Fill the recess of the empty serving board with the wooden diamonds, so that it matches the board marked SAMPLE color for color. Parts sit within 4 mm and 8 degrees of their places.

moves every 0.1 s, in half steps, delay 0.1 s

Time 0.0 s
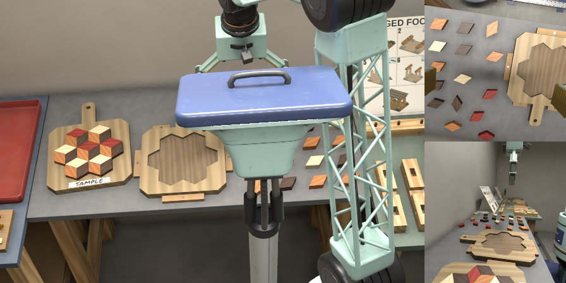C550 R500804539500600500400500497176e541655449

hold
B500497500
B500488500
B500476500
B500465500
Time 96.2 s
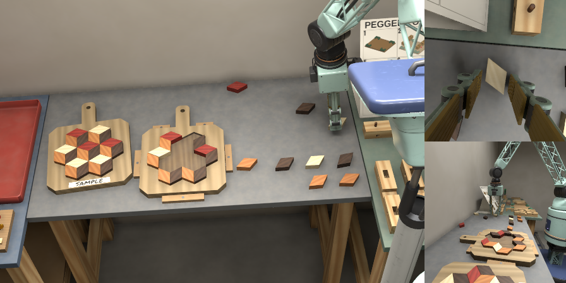C550 R569865572512599499497500400047e585686508

hold
hold
R500498500500500500478
hold
hold
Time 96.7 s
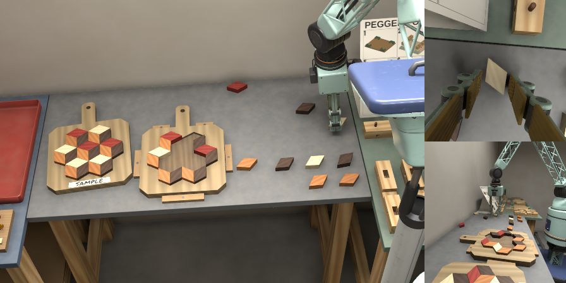C550 R569866572512599500497500400046e585686508

hold
hold
hold
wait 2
R499476498
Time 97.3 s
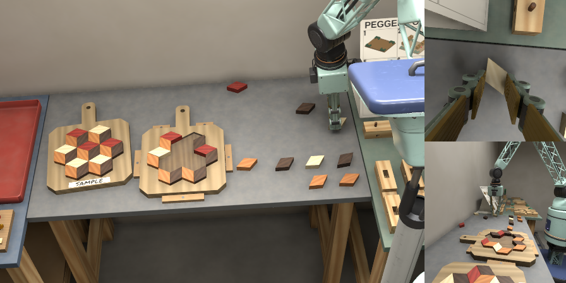C550 R569866572512599500497500400033e585686508

R493452500
R465442496500506500500
R433454495500510500500
R406470493499512498500
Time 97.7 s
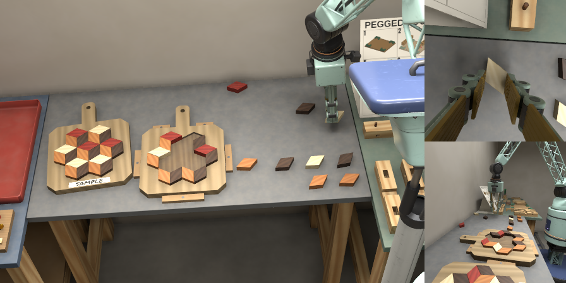C550 R562855572512599500493501400033e584682502

R392484495499512498500
R388496495498514501500
R387500494499514503500
R387502494500512504500
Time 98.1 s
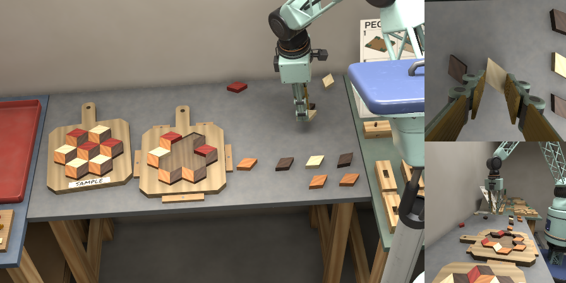C550 R539853570514599498483500401033e571686501

R386504492500512504500
R387502494500512504500
R386502492500514504500
R386502492500514504500
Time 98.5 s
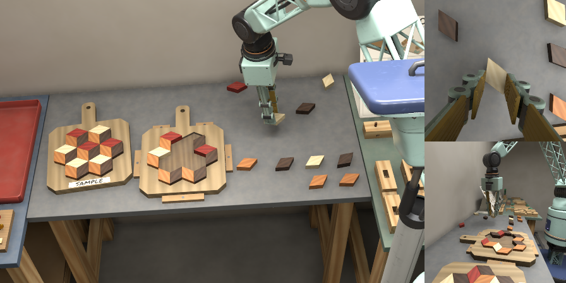C550 R518853569513599497476500403033e561690500

R387502494500512504500
R387502494499512503500
R387504494499512503500
R386504492500514504500
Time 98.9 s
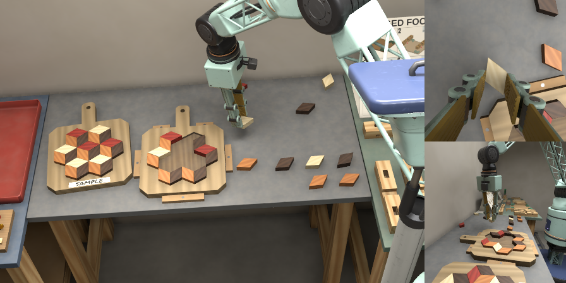C550 R490853567513599495465500406033e544700500

R389504493500514504500
R394508494500512504500
R400514495500512504500
R420516494502510503500
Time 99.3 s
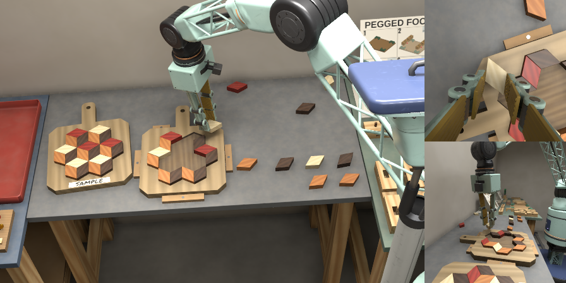C550 R470854565513599494457500410033e535708500

R440514495502508503500
R468510499
hold
hold
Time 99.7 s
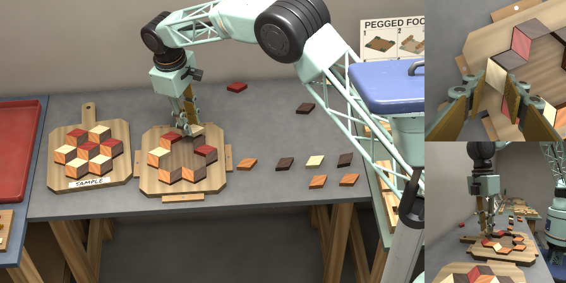C550 R460856564512599495453501412033e527715500

R500500500
R498502501
R500508500
R501516497
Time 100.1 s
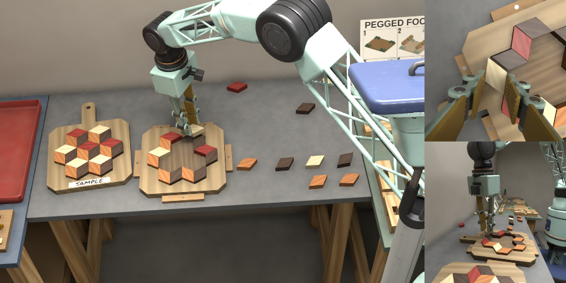C550 R460857564511599495453500412033e527715500

R498518494
R496516490
R497514492
R501514497
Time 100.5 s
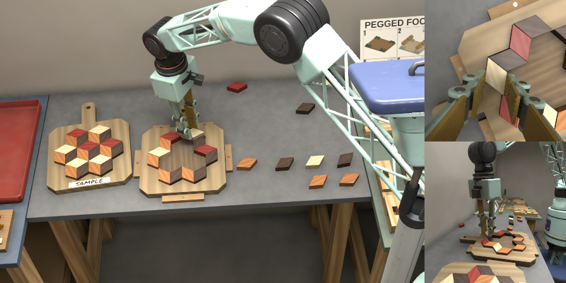C550 R459860563511599495453501412033e526716500

R504512502
R505508504498500501500
R503504505
hold
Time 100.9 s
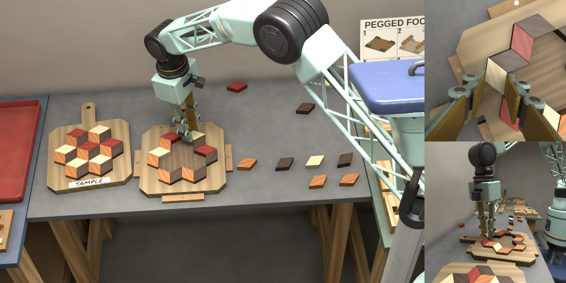C550 R460862563510599494453499412033e526717501

hold
hold
R503502501502500499513
hold
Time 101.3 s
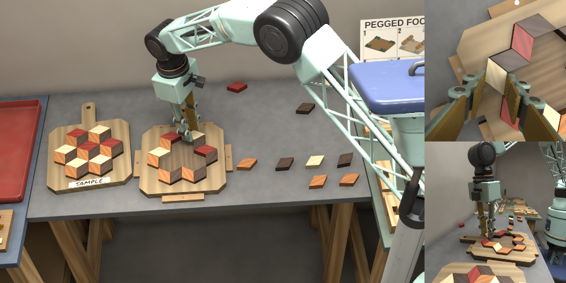C550 R460862564510599494453500412034e526717501

hold
hold
hold
hold
R507480496
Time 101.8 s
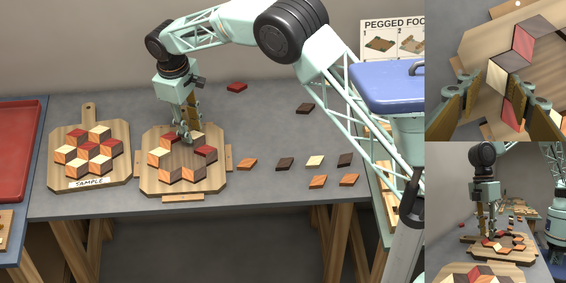C550 R460862564511599495453500412047e526717501

R519464488501498502500
R543460470503490508500
R568476454505482511500
R588484444506478513500
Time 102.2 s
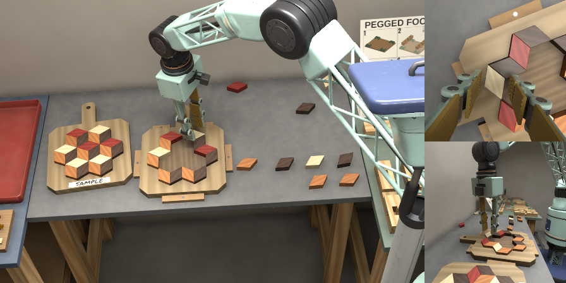C550 R467857559507600497457500410047e535703495

R591492442504478514500
R593498441500478507500
R593500441498478501500
R586510445498478497500
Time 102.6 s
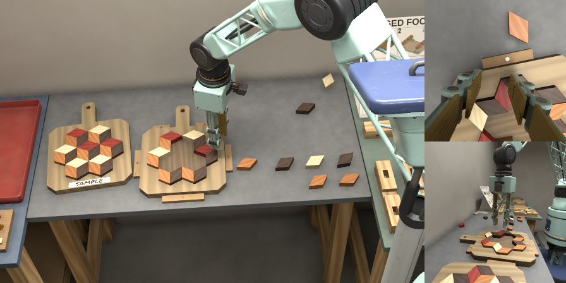C550 R486855547498600501473501404047e550687486

R579518450497480495500
R564524459497484495500
R546520471497488495500
R523514483
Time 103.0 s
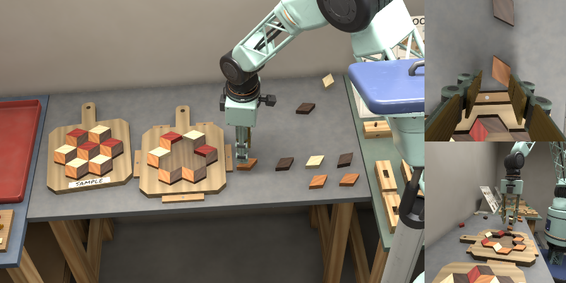C550 R501858538498600501486501401047e555683483

R506506494496498498500
hold
hold
hold
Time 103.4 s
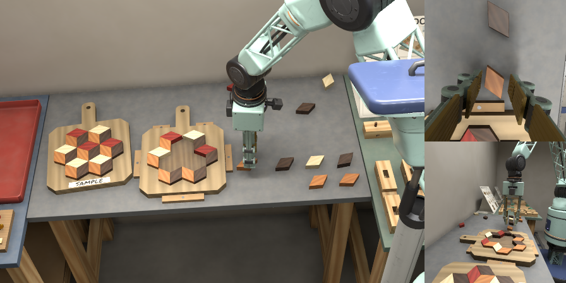C550 R504860536499600500489500401047e556682483

hold
R501500502
R499502503
hold
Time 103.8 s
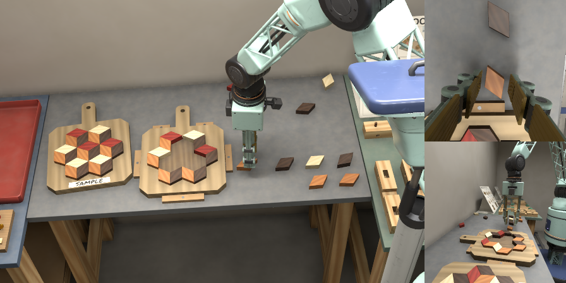C550 R504860536500600500489500401047e555683484

R500500500
hold
hold
R500516500
